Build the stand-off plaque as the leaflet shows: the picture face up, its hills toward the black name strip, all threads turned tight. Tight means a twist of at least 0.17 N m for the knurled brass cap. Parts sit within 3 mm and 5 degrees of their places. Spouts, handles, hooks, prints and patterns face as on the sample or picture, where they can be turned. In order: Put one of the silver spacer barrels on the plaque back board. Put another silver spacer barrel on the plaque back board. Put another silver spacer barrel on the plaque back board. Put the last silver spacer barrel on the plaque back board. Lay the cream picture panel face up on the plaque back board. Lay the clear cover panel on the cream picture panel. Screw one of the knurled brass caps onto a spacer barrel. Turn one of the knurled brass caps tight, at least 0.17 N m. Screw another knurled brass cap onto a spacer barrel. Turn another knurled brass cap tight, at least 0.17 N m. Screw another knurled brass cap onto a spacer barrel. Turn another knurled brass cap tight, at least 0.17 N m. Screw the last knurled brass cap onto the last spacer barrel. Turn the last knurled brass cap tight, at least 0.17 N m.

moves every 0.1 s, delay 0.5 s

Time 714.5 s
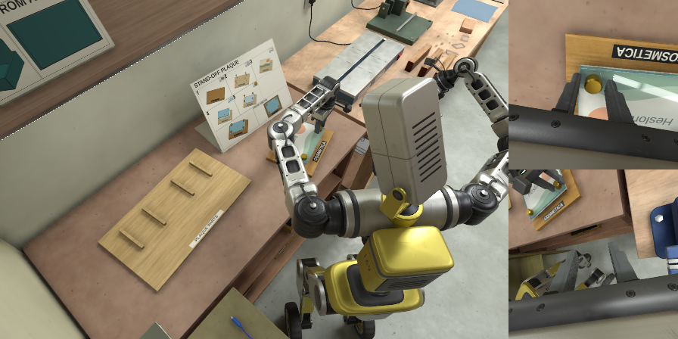C554 R634705473442581505557537573043e699688412 L563743479500600500453499412035e518692423

hold
L501500500500512500487
L500500500500526500500
L500500500500541500500
L500500500500551500500e498496499
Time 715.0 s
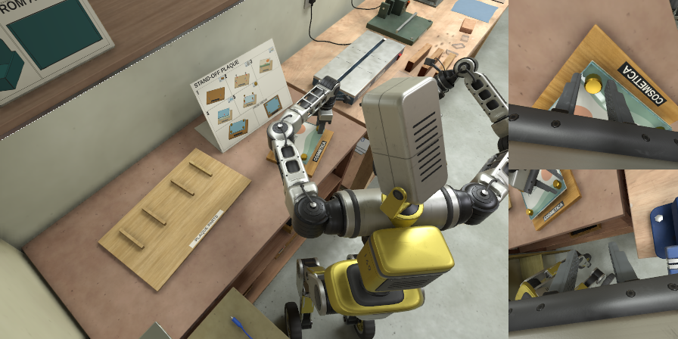C554 R634705473442581505557537573043e699688412 L563743479500600500502500400035e518692423

L500500500500556499500
L500500500500557499500
L500500500500557500500
L500500500500557500500
L500500500500557500500e501497501
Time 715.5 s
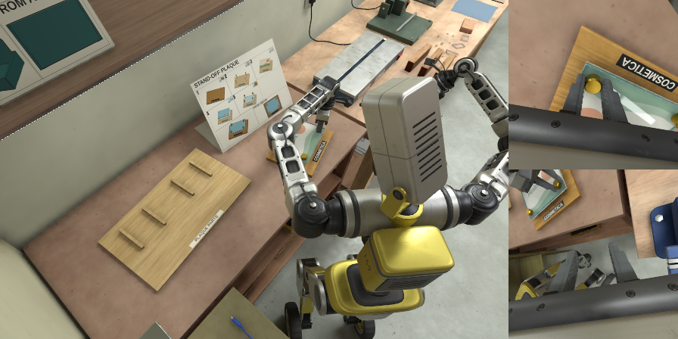C554 R634705473442581505557537573043e699688412 L563743479500600500476500403024e518692423

L500500500500557500500
L500500500500557500500
L500500500500557500500
L500500500500557500500e499496500
L500500500500557500500
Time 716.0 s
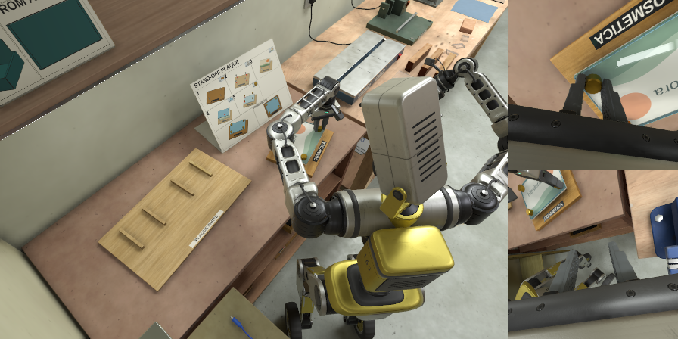C554 R634705473442581505557537573043e699688412 L563743479500600500405500470024e517692423

L500500500500557500500
L501500500500557500500
L500500500500557500497
L500500500500557500500e501498501
L500500500500557500500
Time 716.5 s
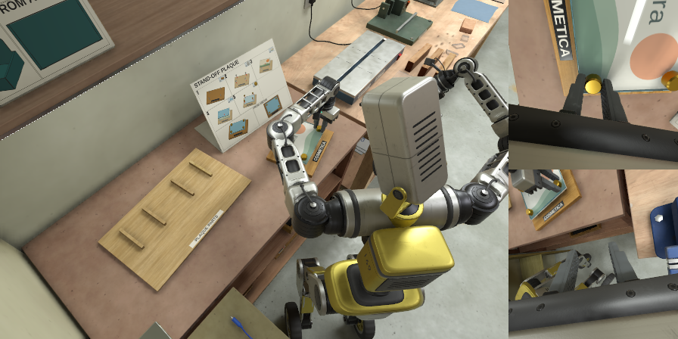C554 R634706473442581505557537573043e699688412 L562743479500600500434500575024e517691423

L500500500500558500500
L500501500500558500500
L500500500500557500500e500497501
L500500500500557500500
L500500500500556500500
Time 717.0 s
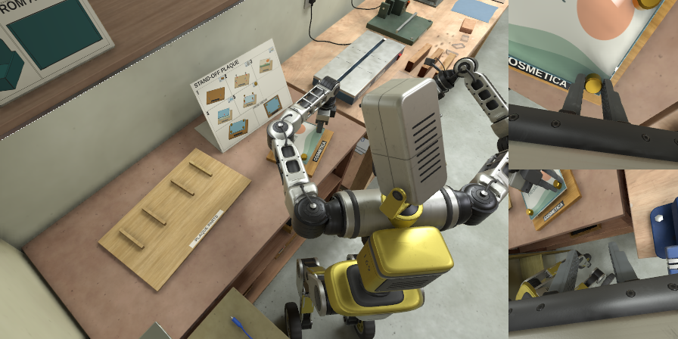C554 R634705473442581505557537573043e699688412 L563743479500600500531500595024e517691423

L500500500500549500500
L500500500500541500490
L500500500500532500500
L500500500500524500500e501498501
L500500500500516500500
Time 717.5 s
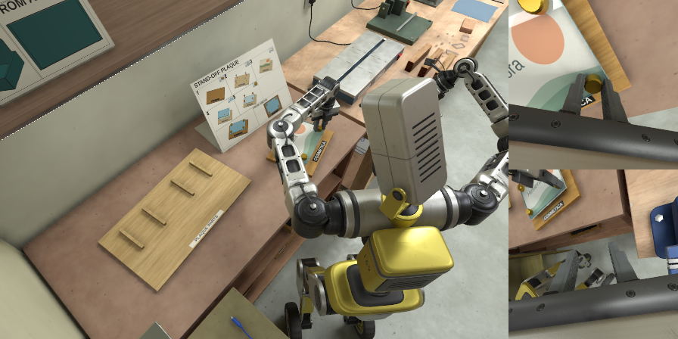C554 R634706473442581505557537573043e699688412 L563743479500600500595500532024e517690423

L500500500500510500504
L500500500500506500500
hold
hold
hold
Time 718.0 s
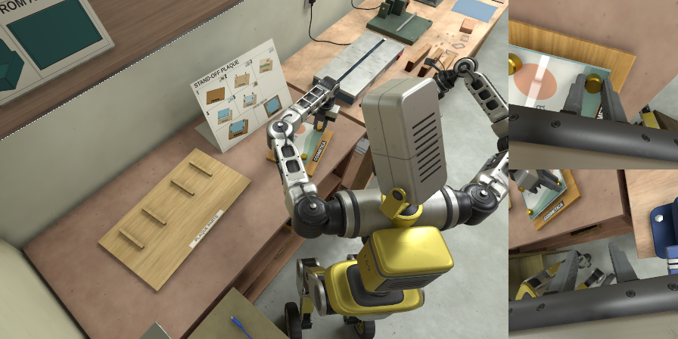C554 R634705473442581505557537573043e699688412 L563743479500600500589500455023e517690423

hold
L500500500500501500519
hold
hold
hold
hold
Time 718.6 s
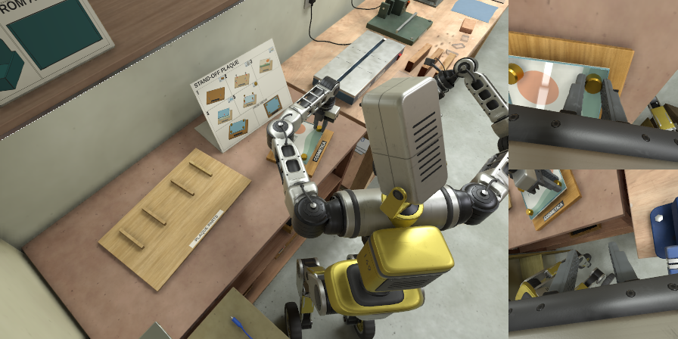C554 R634705473442581505557537573043e699688412 L563743479500600500585500447023e517690423

hold
L500485500
L499470496500499500500
L497464483500496500500
L493468468500493500500e471484491
L489476458500491500500e465487488
L488483451499490500500e462492484
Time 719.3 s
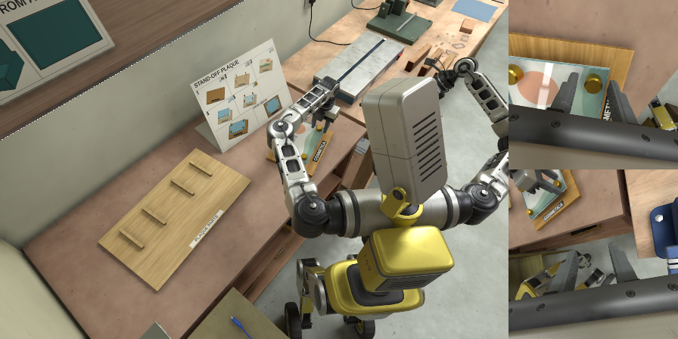C554 R634705473442581505557537573043e699688412 L562743479500600500584500446042e517690423

L488487448499490500500e466495484
L488486448499489500500e467496482
L488487448499489500500e471495482
L488488449499489500500e475493482
L490489455499491500500
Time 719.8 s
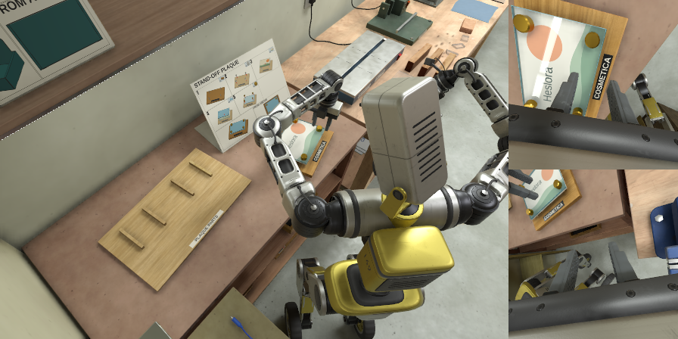C554 R634706473442581505557537573043e699688412 L559727465500600501589500455042e507683420

L492491463499493500500
L496495479499496500500
L498499492499498500500
hold
hold
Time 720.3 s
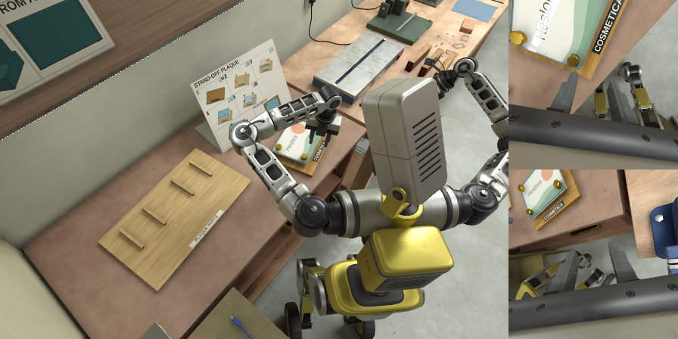C554 R634706473442581505557537573043e699688412 L553720438500600501596500473042e490680410

hold
hold
hold
hold
hold
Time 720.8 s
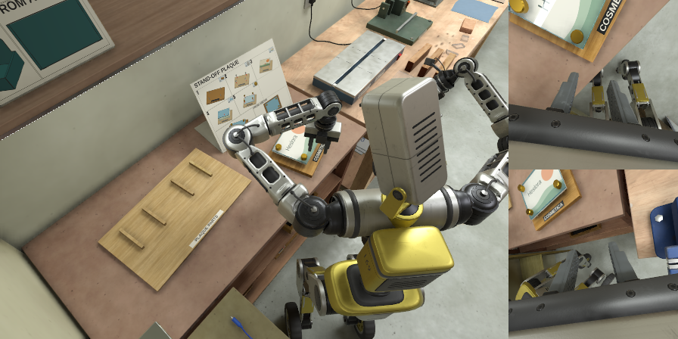C554 R634705473442581505557537573043e699688412 L552718430500600500598500479042e485679406

hold
hold
hold
hold
hold
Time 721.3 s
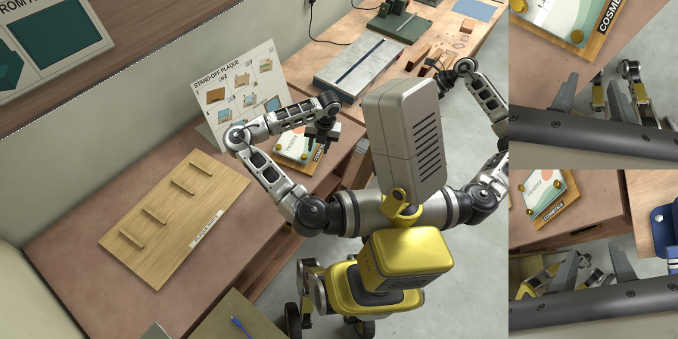C554 R634705473442581505557537573043e699688412 L552718430500600500598500478042e485679406

hold
hold
hold
hold
hold
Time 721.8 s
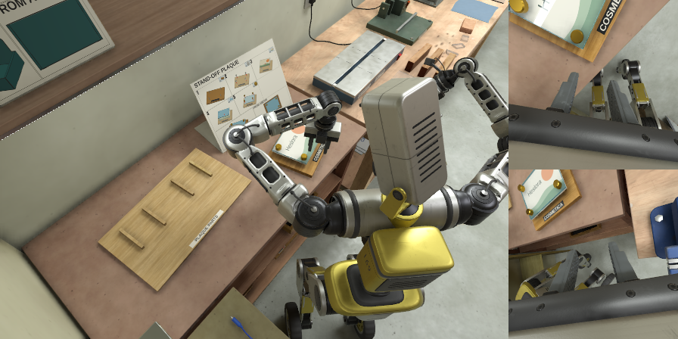C554 R634705473442581505557537573043e699688412 L552718431500600500598500478042e485679406

done
